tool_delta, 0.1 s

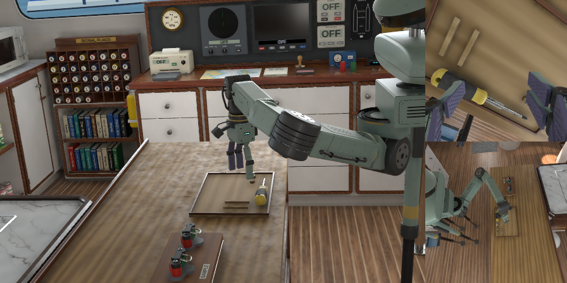R 45 600 1532, 0 100 -1, -37 1 93, 82. Base. Camera 685, -2 31 95, 100 7 0

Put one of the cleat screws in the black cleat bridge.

R455542507500500492500 B500500500
